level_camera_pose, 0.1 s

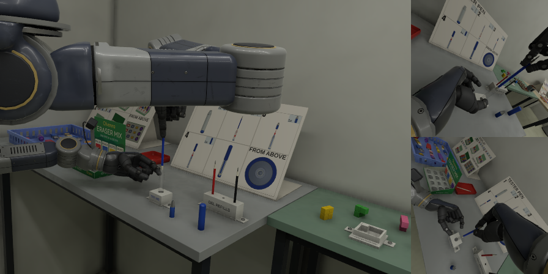R -94 190 893, 0 100 9, 1 -9 100, 0, tips 15 39 125, 16 55 126, 6 45 65, -10 42 57, -22 42 52. L -125 318 918, 80 26 -54, -56 0 -83, 22, tips 15 -21 124, 15 -72 125, 7 -44 74, -10 -40 66, -22 -39 59. Base. Camera 1248, 2 22 98, 100 -8 0
R476548473500600509501491600000t500500500i500500500m500500500r500500500l500500500 L469579480580526446444500417022t500500500i500500500m500500500r500500500l500500500 B500500500

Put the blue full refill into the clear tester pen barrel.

R477548473500600509501491600000t502511497i501490497l501499500 Lt499500500
